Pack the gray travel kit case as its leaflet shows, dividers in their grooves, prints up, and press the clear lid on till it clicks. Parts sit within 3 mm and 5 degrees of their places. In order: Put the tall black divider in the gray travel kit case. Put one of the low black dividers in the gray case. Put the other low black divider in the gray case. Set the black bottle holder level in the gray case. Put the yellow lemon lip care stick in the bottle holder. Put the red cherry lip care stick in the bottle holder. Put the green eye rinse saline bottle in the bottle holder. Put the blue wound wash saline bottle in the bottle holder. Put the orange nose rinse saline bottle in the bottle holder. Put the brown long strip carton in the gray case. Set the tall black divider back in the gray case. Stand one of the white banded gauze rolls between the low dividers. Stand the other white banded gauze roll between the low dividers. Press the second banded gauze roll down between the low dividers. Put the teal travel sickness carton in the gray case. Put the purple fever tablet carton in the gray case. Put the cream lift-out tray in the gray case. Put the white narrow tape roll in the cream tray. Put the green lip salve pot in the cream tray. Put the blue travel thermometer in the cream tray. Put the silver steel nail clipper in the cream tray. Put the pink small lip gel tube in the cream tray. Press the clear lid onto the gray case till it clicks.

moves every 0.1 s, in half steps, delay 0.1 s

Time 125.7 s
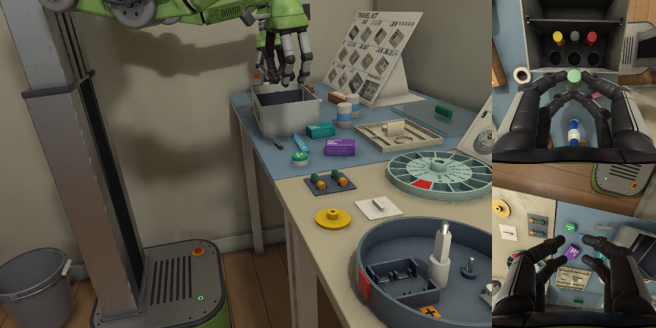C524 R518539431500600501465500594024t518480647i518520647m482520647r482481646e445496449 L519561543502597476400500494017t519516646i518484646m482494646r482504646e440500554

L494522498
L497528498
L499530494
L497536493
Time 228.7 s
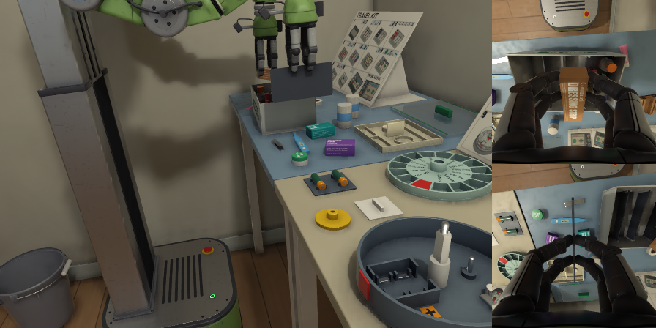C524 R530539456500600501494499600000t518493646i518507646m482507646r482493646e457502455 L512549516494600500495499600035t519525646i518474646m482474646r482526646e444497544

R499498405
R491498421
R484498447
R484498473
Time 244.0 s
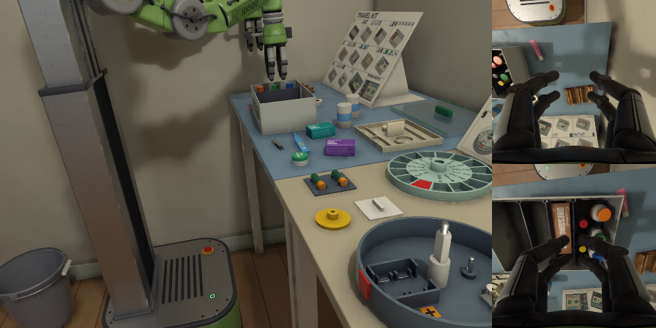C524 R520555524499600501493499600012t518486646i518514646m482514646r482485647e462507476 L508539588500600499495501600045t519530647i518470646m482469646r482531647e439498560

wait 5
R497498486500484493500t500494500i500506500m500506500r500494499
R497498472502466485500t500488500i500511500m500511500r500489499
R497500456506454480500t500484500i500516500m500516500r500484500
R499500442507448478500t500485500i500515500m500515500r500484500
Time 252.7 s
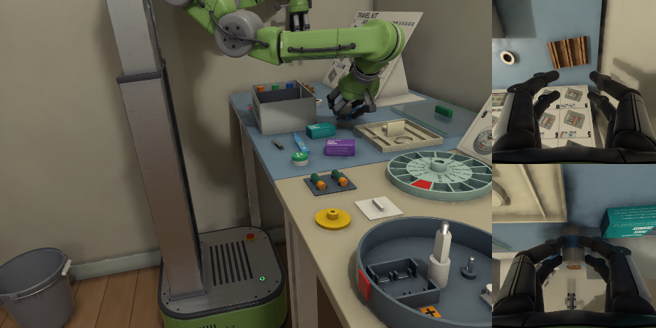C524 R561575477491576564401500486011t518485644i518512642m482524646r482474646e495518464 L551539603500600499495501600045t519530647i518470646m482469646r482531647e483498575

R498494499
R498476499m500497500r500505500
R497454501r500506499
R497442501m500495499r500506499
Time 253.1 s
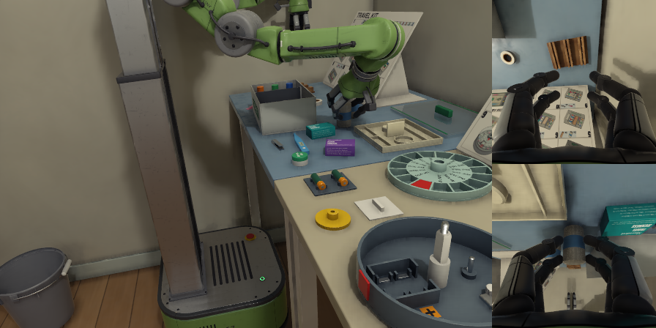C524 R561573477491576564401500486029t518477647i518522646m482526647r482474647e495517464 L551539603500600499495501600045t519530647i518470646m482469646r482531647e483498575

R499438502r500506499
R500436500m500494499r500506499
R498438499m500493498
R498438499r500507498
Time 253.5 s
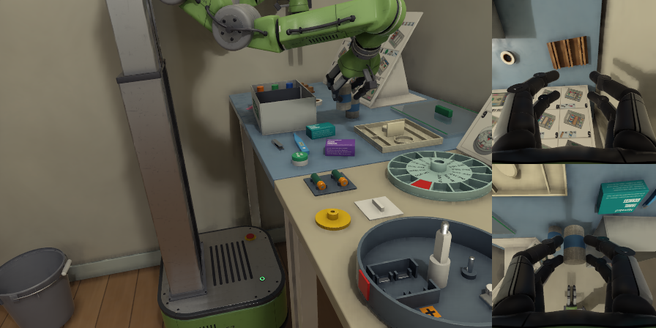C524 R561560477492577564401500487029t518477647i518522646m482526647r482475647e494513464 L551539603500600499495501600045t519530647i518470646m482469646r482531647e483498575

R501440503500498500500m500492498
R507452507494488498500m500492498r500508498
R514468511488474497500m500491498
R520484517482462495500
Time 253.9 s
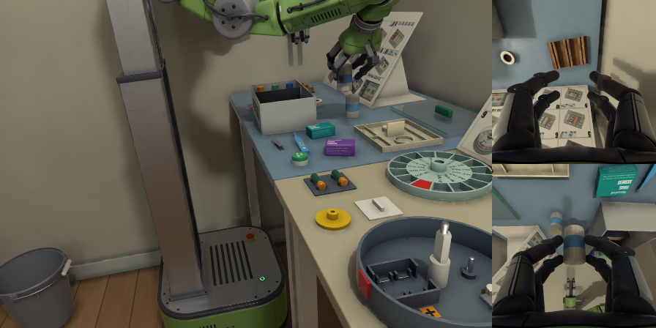C524 R562548477490578562401501483029t518477647i518522646m482526647r482475647e496507464 L551539603500600499495501600045t519530647i518470646m482469646r482531647e483498575

R521494523477454492500m500490498r500508497
R507498533474450488500r500509497
R489500540475448484500m500489497
R466498547477450483500
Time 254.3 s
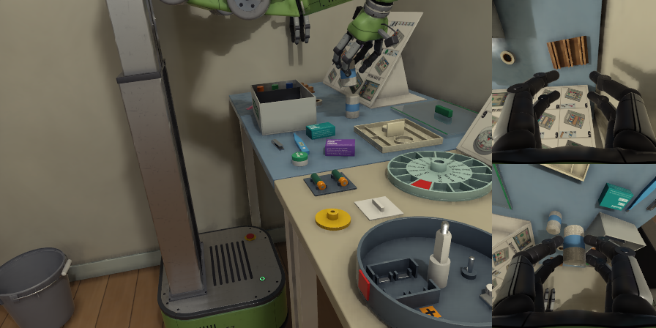C524 R566547482477588542412500452029t518477647i518522646m482525647r482475647e503498467 L552539603500600500495500600045t519530647i518470646m482469646r482531647e483498575

R447498549479450482500m500489497r500510497
R431500549481450478500m500489497
R419502546483448478500m500488497r500511497
R409502542485448479500
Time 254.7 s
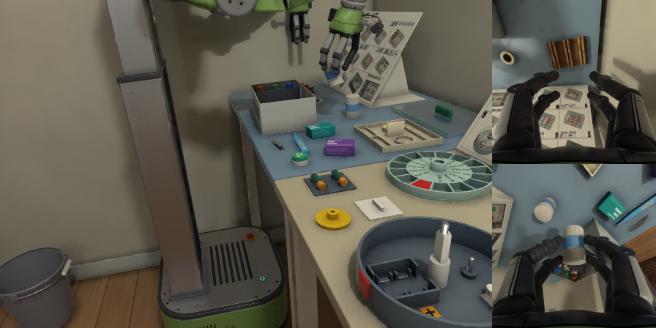C524 R556547491479596518437501423029t518477647i518522646m482525647r482475647e492497472 L551539604500600499495501600045t519530647i518470646m482469646r482531647e483498575

R403502538486450477500
R402502530491450477500m500487496r500512497
R406502525493450477500
R412504520496452476500
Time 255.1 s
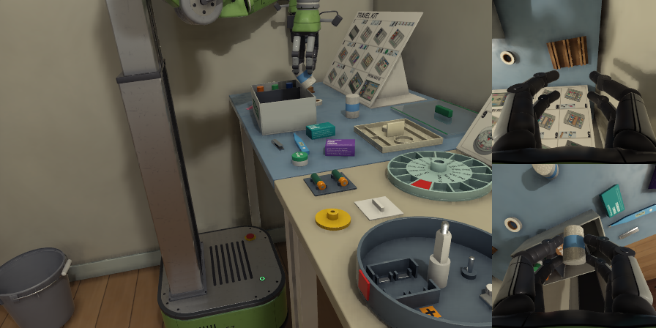C524 R536547499494600502471500404029t518477647i518522646m482525647r482475647e471499467 L551539604500600499495501600045t519530647i518470646m482469646r482531647e483498575

R422504514498458477500m500486496r500513496
R444502510500468486500
R466502505500480493500r500514496
R483502504499492497500
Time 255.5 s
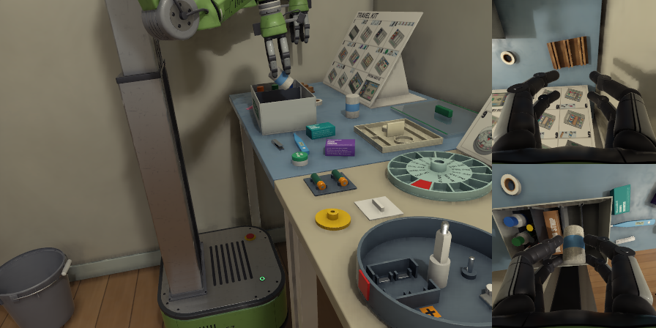C524 R520547503511599500502500400029t518477647i518522646m482525647r482475647e459505452 L551539603500600499495501600045t519530647i518470646m482469646r482531647e483498575

R494502501500498500500m500485496
R499500502r500515496
hold
hold
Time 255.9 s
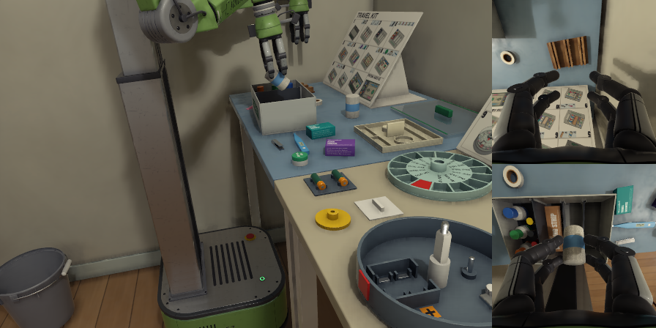C524 R518548503512599501506500400029t518477647i518522646m482525647r482475647e459505449 L551539603500600499495501600045t519530647i518470646m482469646r482531647e483498575

Rm500484495r500516496
hold
hold
R498520499m500483495r500517495
R498542499
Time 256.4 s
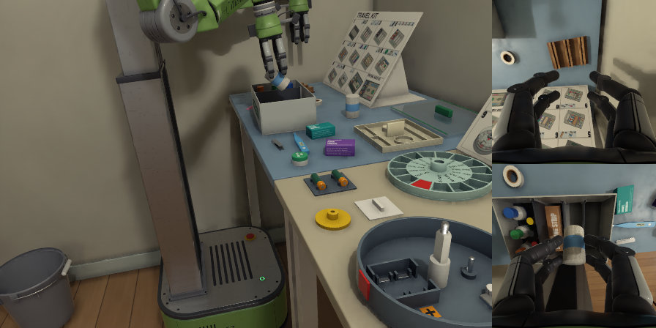C524 R518548503512599501506500400029t518477647i518522646m482525647r482475647e459505450 L551539603500600499495501600045t519530647i518470646m482469646r482531647e483498575

R498550499
R498550499501500498500r500518495
R498550496m500482495
R498550496501500498500
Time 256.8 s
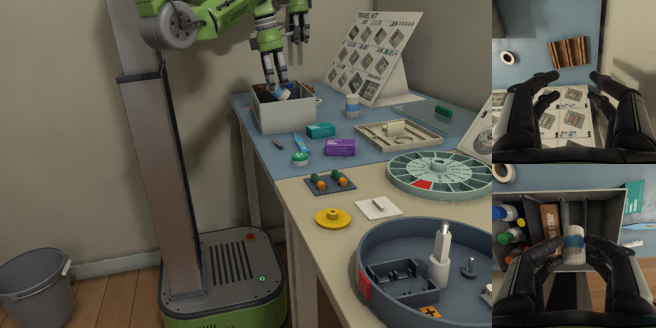C524 R518558503512599501506500400029t518477647i518522646m482525647r482475647e458509449 L551539603500600499495501600045t519530647i518470646m482469646r482531647e483498575

R498548499r500518494
R498546499499500497500m500481494
R498536499r500519494
R498524499
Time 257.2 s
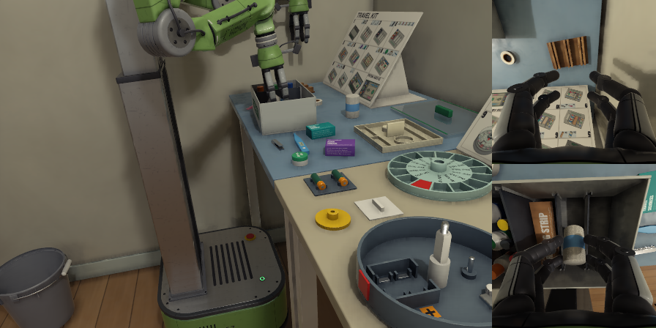C524 R518569503513599500506500400029t518477647i518522646m482525647r482475647e457513447 L551539603500600499495501600045t519530647i518470646m482469646r482531647e483498575

R498512499
Rr500519493e497538501
Rm500480493r500520493
hold
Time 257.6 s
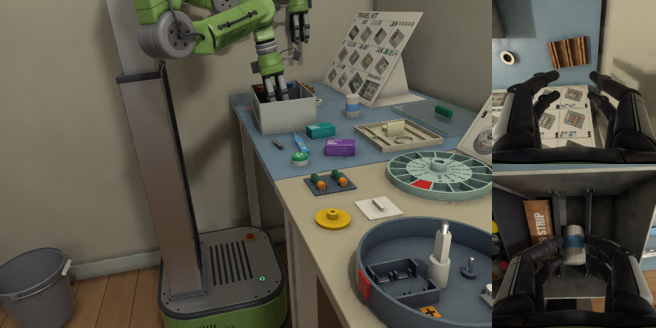C524 R518572503514599500506500400029t518477647i518522646m482525647r482476647e456513447 L551539603500600499495501600045t519530647i518470646m482469646r482531647e483498575

hold
Rm500479493r500520493
hold
R500500500
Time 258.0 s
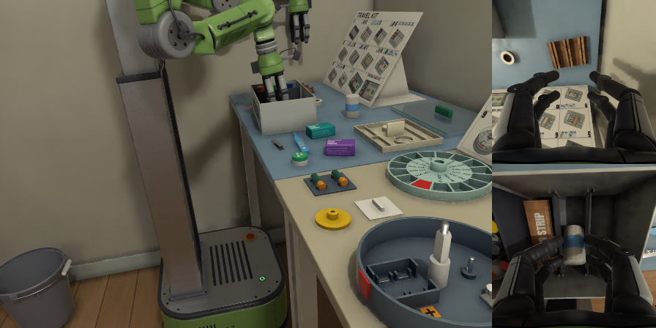C524 R518572503514599500506500400029t518477647i518522646m482525647r482476647e456513447 L551539603500600499495501600045t519530647i518470646m482469646r482531647e483498575

Re498538503
Rm500478492r500521492e499540502
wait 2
Rt500494500i500506500m500484493r500515493
Rt500491500i500510500m500488494r500511494
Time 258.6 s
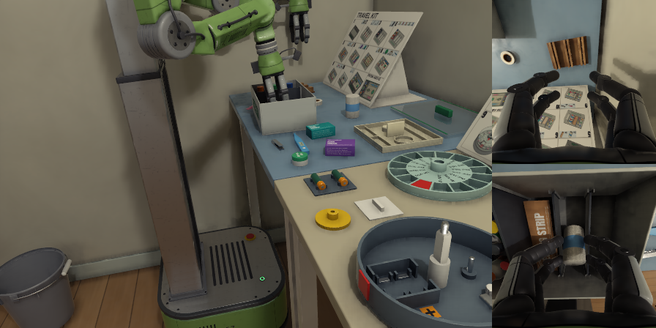C524 R519572503514599500506500400030t518477647i518523646m482524647r482476647e456513447 L551539603500600499495501600045t519530647i518470646m482469646r482531647e483498575

Rm500490495r500510495
R498500499i500505500m500491496r500509496
Rm500493497r500508497
Rm500494498r500507498
Rm500495498r500505499
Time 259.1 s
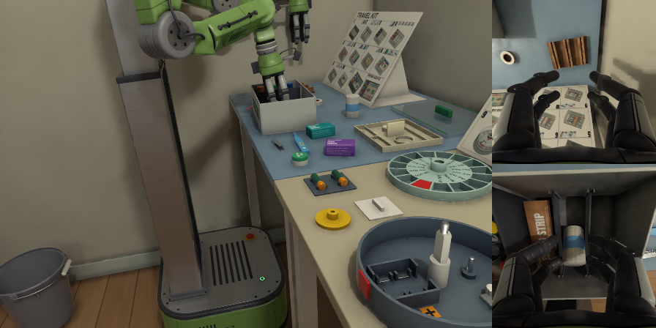C524 R519572503514599501506500400048t518468647i518532646m482525645r482475644e456513447 L551539603500600499495501600045t519530647i518470646m482469646r482531647e483498575

Rm500496499r500504500
Rm500497500r500503500
Rm500498500r500502500
Rm500499500r500501500
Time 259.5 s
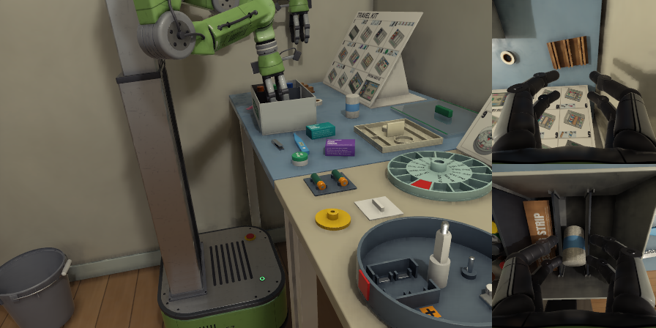C524 R519572503514599501506500400048t518468647i518532646m482526645r482474645e456513447 L551539603500600499495501600045t519530647i518470646m482469646r482531647e483498575

Rm500500501r500499501
R500492500m500501501r500498501
R500476500m500502501r500498501e499502502
R498456499m500504501r500497501e502506504
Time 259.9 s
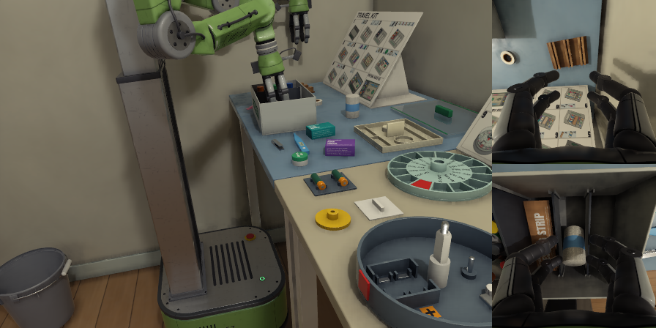C524 R519572503514599501506500400048t518468647i518532646m482527646r482473646e456513447 L551539603500600499495501600045t519530647i518470646m482469646r482531647e483498575

R498434499m500505500r500496500e506508506 Le500500500
R498432499m500504500
R497446501m500502500
R499466502r500499500
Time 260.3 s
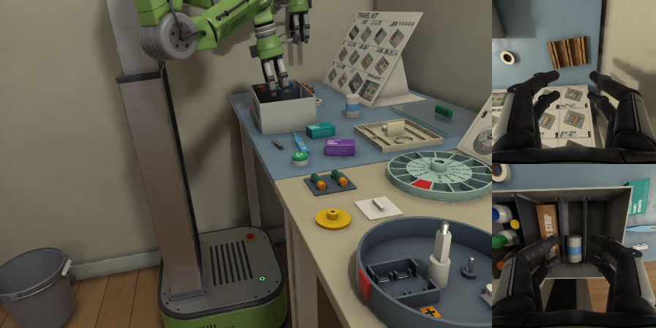C524 R519561503514599501506500400048t518468647i518532646m482531646r482470646e457514448 L551539603500600499495501600045t519530647i518470646m482469646r482531647e483498575

R500484500
hold
hold
hold
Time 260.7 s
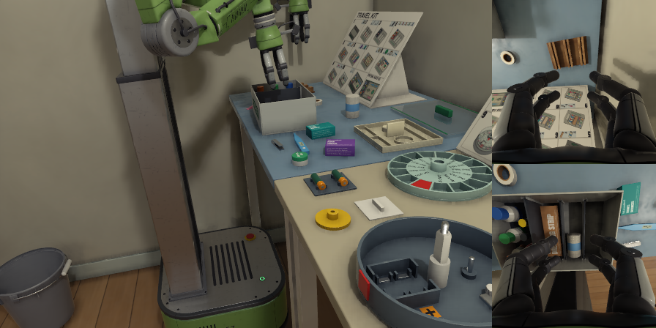C524 R519555503514599501506500400048t518468647i518532646m482532646r482469646e458512449 L551539603500600499495501600045t519530647i518470646m482469646r482531647e483498575

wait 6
R494510498501500503500t500506500i500495500m500495500r500505500
R489522498500500507500t500511500i500489500m500489500r500511500
R488526500500500507500t500512500i500488500m500489500r500511500
R488526500500500507500t500511500i500488500m500488500r500511500
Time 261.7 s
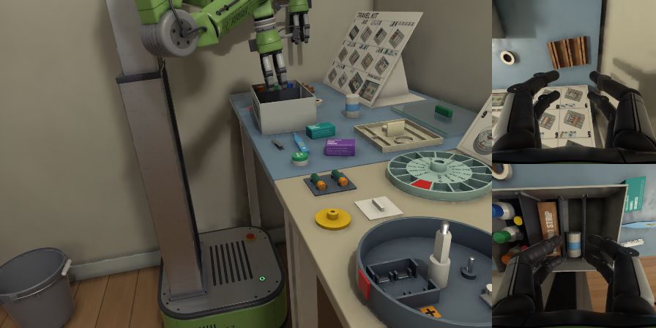C524 R517558502510599500506500400033t518476647i518525646m482525646r482475646e458513449 L551539603500600499495501600045t519530647i518470646m482469646r482531647e483498575

R488524500500500507500t500504499i500494499m500494499r500506499
R487524499500500507500t500514495i500481493m500480493r500520493
R489526498500500507500t500502500i500498500m500498500r500503500
R489526498500500507500t500507498i500490497m500490497r500510497
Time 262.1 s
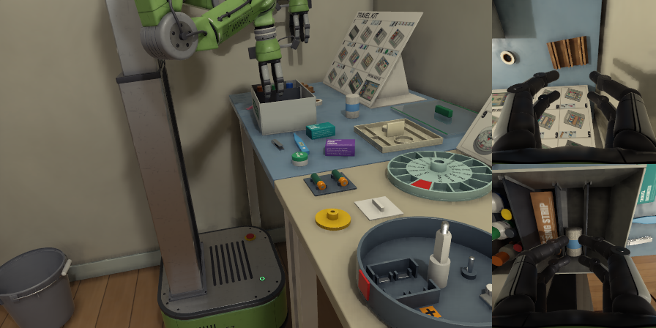C524 R515564502505600500506500400006t518489644i518510643m482510643r482490643e457514449 L551539603500600499495501600045t519530647i518470646m482469646r482531647e483498575

R491524499500500507500t500495502i500506503m500506503r500494503
R491524499501500506500i500505502m500505502r500495502
R494524498501500503500t500495502r500493503
R498524499
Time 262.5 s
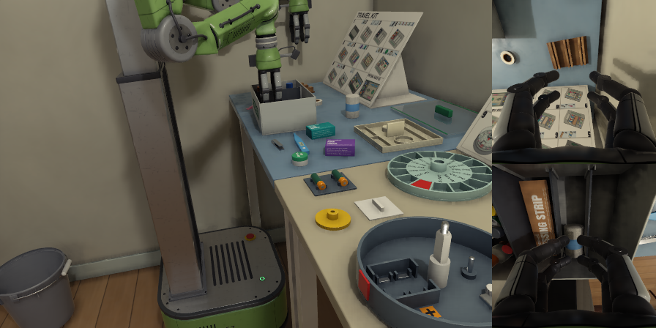C524 R513570502500600500506500400012t518485646i518514646m482513646r482487646e457515450 L551539603500600499495501600045t519530647i518470646m482469646r482531647e483498575

R498520499
R498516499
R498514499
R500512500
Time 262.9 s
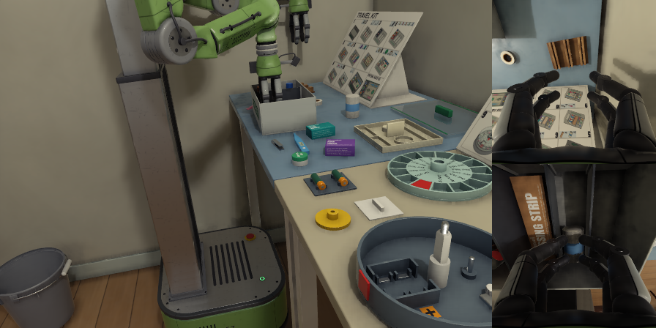C524 R513574502500600500506500400015t518484646i518515646m482515646r482485647e457517450 L551539603500600499495501600045t519530647i518470646m482469646r482531647e483498575

hold
R498502499
Ri500501501m500501501
hold
Rt500502500i500499501m500499501r500503500
Rt500505500i500496500m500496500r500505500
Ri500501500m500495500r500505500
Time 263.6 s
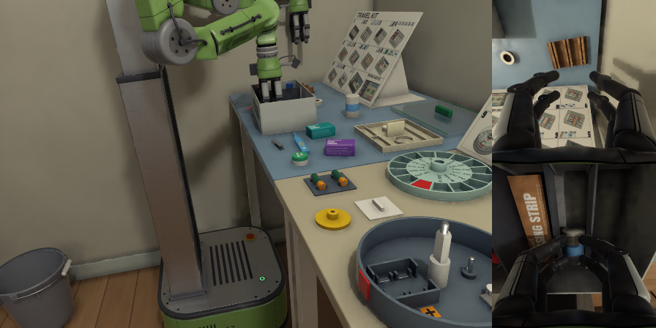C524 R513575502500600500506500400014t518485646i518514646m482514646r482485647e457517450 L551539604500600499495501600045t519530647i518470646m482469646r482531647e483498575

Rt500505500i500501500m500501500r500500499
Rt500505500m500500499r500500499
Rt500505500
Rt500501499i500497499m500496499r500503499
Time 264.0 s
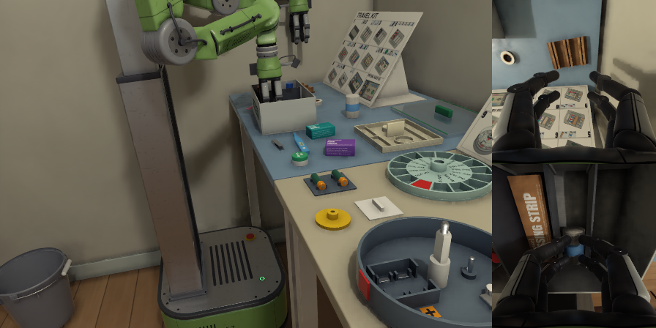C524 R513575502500600501506501400008t518490647i518514647m482514647r482486646e457517450 L551539603500600499495501600045t519530647i518470646m482469646r482531647e483498575

Rt500502498i500494498m500493498r500506498
hold
hold
R500504500
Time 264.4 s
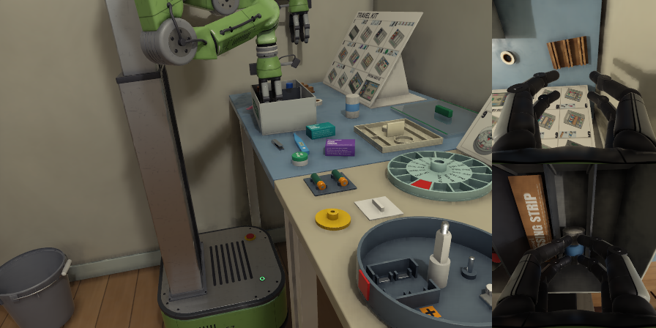C524 R513575502500600501506501400005t518491646i518512646m482512646r482488646e457517450 L551539603500600499495501600045t519530647i518470646m482469646r482531647e483498575

hold
R503504499
hold
R506504499
hold
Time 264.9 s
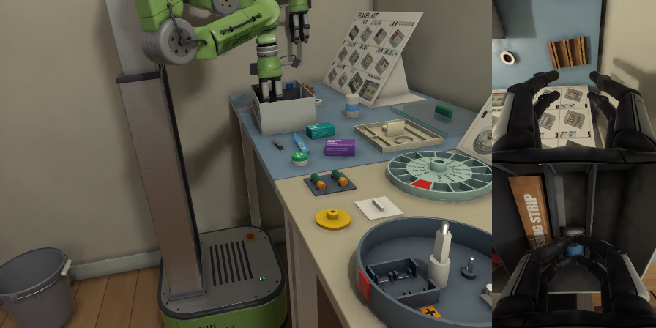C524 R513575502500600501506501400004t518491645i518511645m482511646r482488645e457517450 L551539603500600499495501600045t519530647i518470646m482469646r482531647e483498575

R504504500
hold
hold
hold
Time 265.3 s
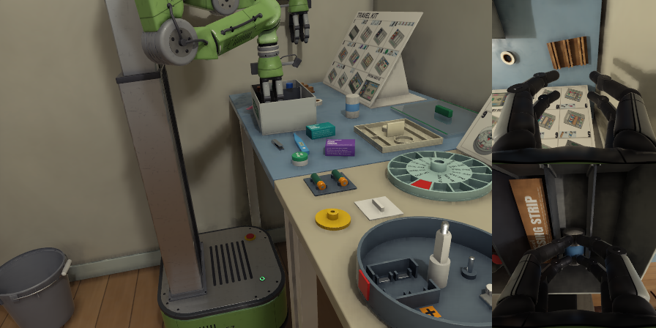C524 R514574502500600501506501400003t518492645i518511645m482511645r482489645e457517451 L551539603500600499495501600045t519530647i518470646m482469646r482531647e483498575

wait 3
R500500500i500499500m500498500
R498496499t500498501i500501501m500500501r500499501
R494496498t500495501i500503501m500503501r500497501
R489496498t500494501i500504501m500505501r500495502
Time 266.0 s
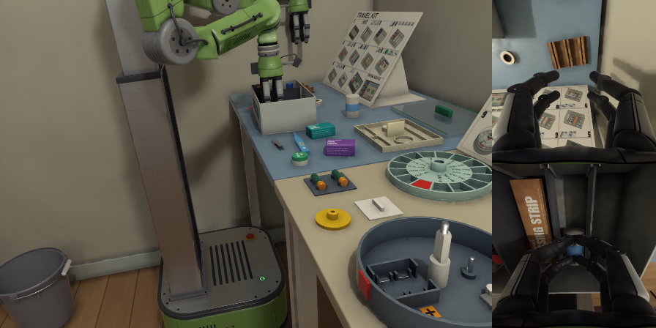C524 R514574502500600500506500400003t518491646i518511646m482510646r482490645e457517450 L551539603500600499495501600045t519530647i518470646m482469646r482531647e483498575

R487500499
R488504500
R493506500
R497506501
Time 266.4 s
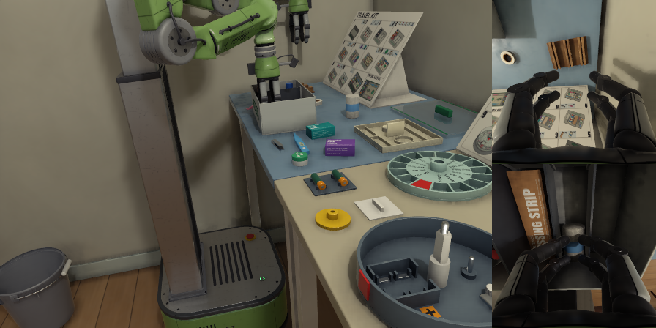C524 R512575502500600500506500400012t518486646i518514646m482514647r482486647e456517449 L551539603500600499495501600045t519530647i518470646m482469646r482531647e483498575

R498504499
R499504497
R501504498
hold
hold
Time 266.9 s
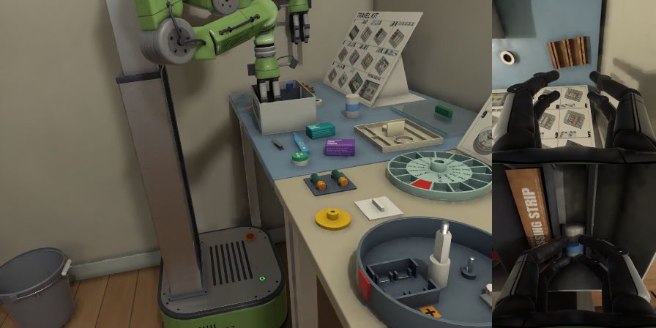C524 R512575502500600501506501400012t518486646i518514646m482514646r482485647e456517449 L551539604500600499495501600045t519530647i518470646m482469646r482531647e483498575

Rr500501499
R503502499i500500501
hold
Rr500501500
hold
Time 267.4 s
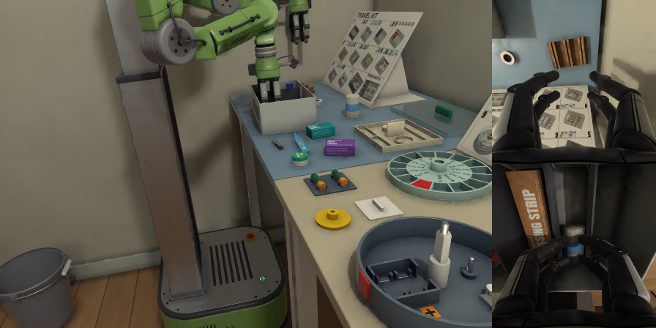C524 R512575502500600500506500400012t518486646i518514647m482514646r482486646e456517449 L551539603500600499495501600045t519530647i518470646m482469646r482531647e483498575

R501504498
hold
R503504499
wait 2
Rr500501500
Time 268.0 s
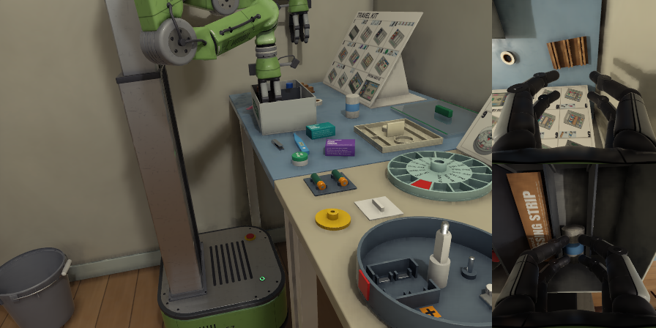C524 R513575502500600500506500400012t518486646i518514647m482514646r482485646e457517449 L551539603500600499495501600045t519530647i518470646m482469646r482531647e483498575

R501502498
R503502499r500502501
Rt501499501
Rr500502500
R501504498i500500499
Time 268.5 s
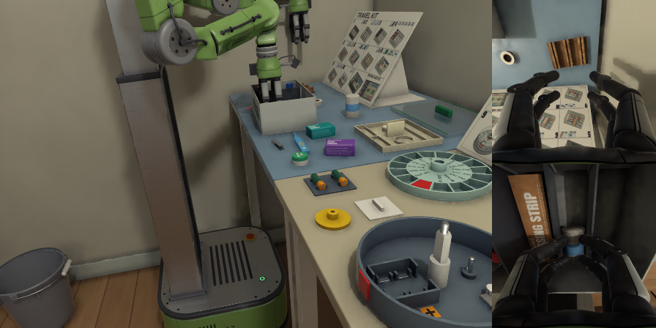C524 R513575503500600501506501400013t519486647i518515647m482515647r482485648e457517450 L551539603500600499495501600045t519530647i518470646m482469646r482531647e483498575

R502504497
Rt499501499m500499500r500503499
hold
R501502498
R504502498r500503499
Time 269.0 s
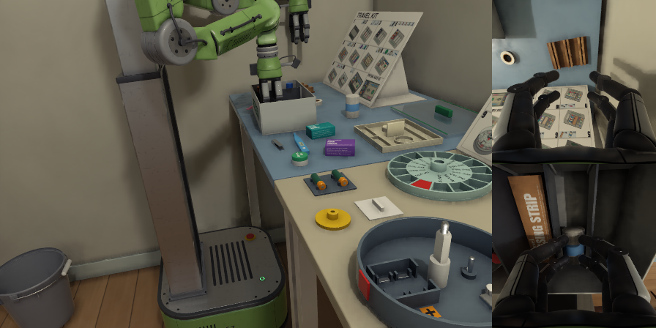C524 R513575502500600501506501400013t518486647i518515646m482515647r482485647e457517450 L551539604500600499495501600045t519530647i518470646m482469646r482531647e483498575

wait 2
R501504498m500499500r500503499
hold
Rr500503498
R503504499
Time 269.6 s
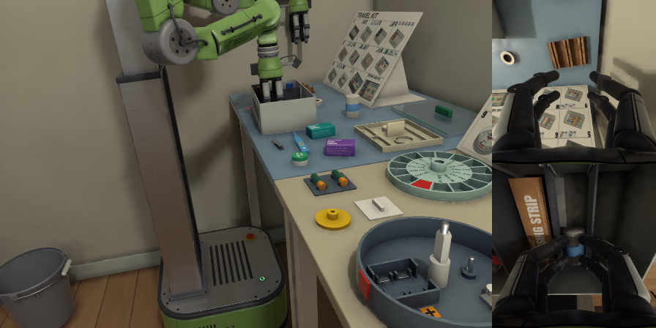C524 R514575502500600501506501400012t518486646i518514646m482515647r482485647e457517450 L551539603500600499495501600045t519530647i518470646m482469646r482531647e483498575

Rm500498500
R504502498
hold
Rr500502500
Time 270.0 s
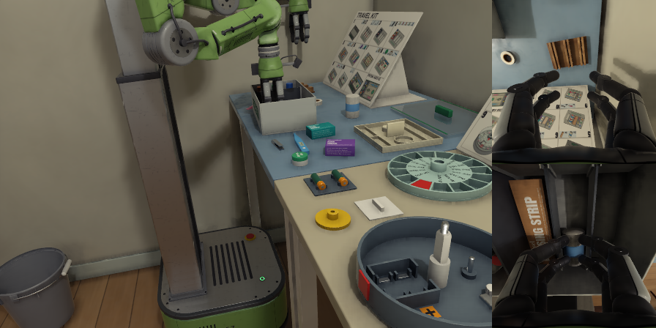C524 R514575502500600501506501400012t518486646i518514646m482514647r482486646e457517451 L551539603500600499495501600045t519530647i518470646m482469646r482531647e483498575

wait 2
Rm500498499
hold
Rr500501500
Rr500501501
hold
R498498499
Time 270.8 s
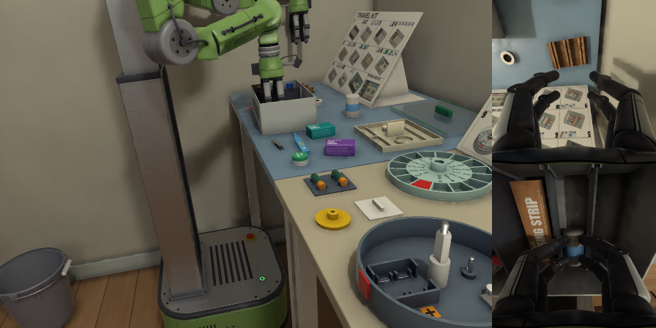C524 R514575503500600501506501400012t518486646i518514646m482514647r482486646e457517451 L551539604500600499495501600045t519530647i518470646m482469646r482531647e483498575

R497494498
R489494498m500499500
R485498498m500501500r500499499
R487504499r500499499
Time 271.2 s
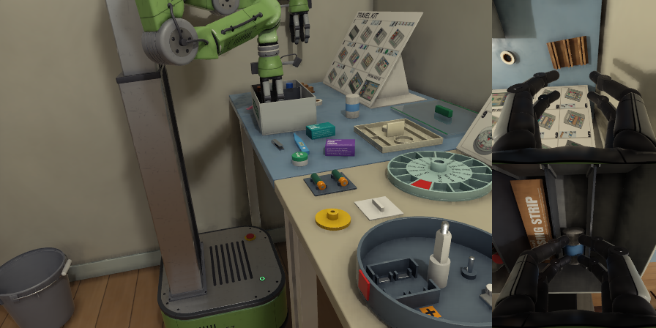C524 R514574502500600501506501400012t518486646i518514646m482513646r482487647e457517450 L551539603500600499495501600045t519530647i518470646m482469646r482531647e483498575

R491508499r500499500
hold
R500504500
hold
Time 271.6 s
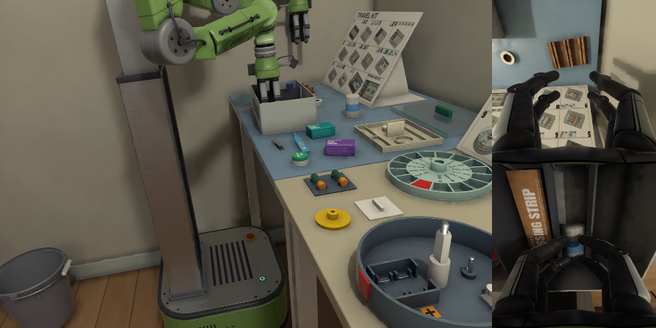C524 R512575502500600501506501400012t518486646i518514646m482514646r482486646e456517449 L551539603500600499495501600045t519530647i518470646m482469646r482531647e483498575

R501502498m500500501
Ri500500501
hold
R503502499
hold
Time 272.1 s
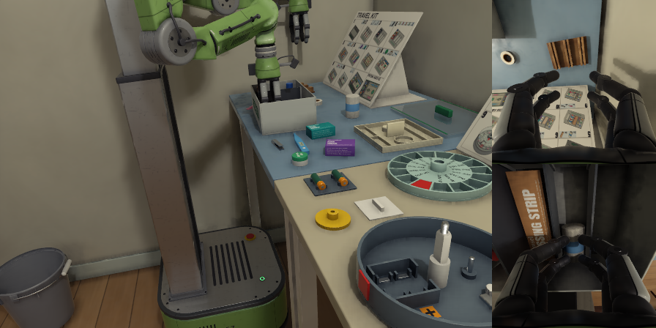C524 R512575502500600500506500400012t518486646i518514647m482514647r482485647e456517449 L551539603500600499495501600045t519530647i518470646m482469646r482531647e483498575

hold
hold
R503504499
hold
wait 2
